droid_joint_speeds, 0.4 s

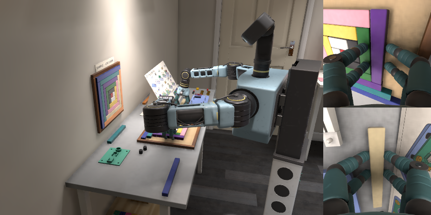R joints 82 47 -91 61 89 -73 -3, 607 -366 19, 14 4 -99, 95 29 15, 20, tips 19 -18 131, 19 18 131, -19 18 131, -19 -18 131. L joints 87 40 -100 109 84 -58 -3, 451 42 30, 11 -34 -93, -28 89 -36, 28, tips 18 22 131, 19 -23 132, -19 -22 131, -19 22 131. Torso joints 627. Base. Camera -154 1069 675, 50 -78 -38, -85 -53 -1

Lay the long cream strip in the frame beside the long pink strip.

[0.19, 0.13, 0.08, 0.31, -0.03, -0.25, 0.18, 0.95, 0.000, 0.000, 0.000, 0.000, 0.000, 0.000, 0.000, 0.000, 0.000, 0.000, 0.000, 0.000, 0.05, 0.01, 0.04, 0.03, 0.05, -0.05, 0.01, 0.74, 0.000, 0.000, 0.000, 0.000, 0.000, 0.000, 0.000, 0.000, 0.000, 0.000, 0.000, 0.000, 0.002, 0.000, 0.000, 0.000]
